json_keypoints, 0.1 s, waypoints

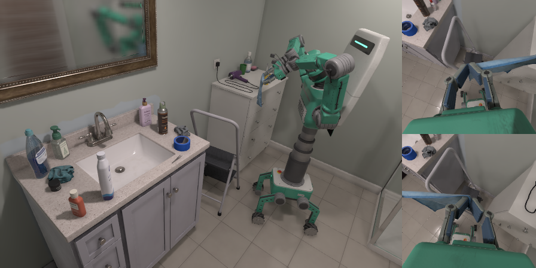R 402 -92 1218, 70 10 -70, -4 -98 -18, 3. L 402 74 1220, 70 -10 -70, 3 -98 17, 2. Base. Camera 547 1672 1742, 13 -84 -53, -98 -20 7
{"right": {"points": [317.5, -104.1, 1301.9, 402.4, -80.6, 1219.7, 401.6, -103.1, 1215.6]}, "left": {"points": [317.6, 86.2, 1304.6, 402.4, 63.3, 1222.1, 401.7, 84.9, 1218.3]}, "base": [0.0, 0.0, 0.000]}

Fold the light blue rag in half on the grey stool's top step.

{"right": {"points": [317.4, -102.0, 1302.5, 402.3, -80.2, 1219.9, 401.6, -99.9, 1216.4]}, "left": {"points": [317.8, 88.5, 1304.8, 402.3, 65.8, 1222.0, 401.5, 85.9, 1218.3]}, "base": [-13.1, -39.0, 0.032]}
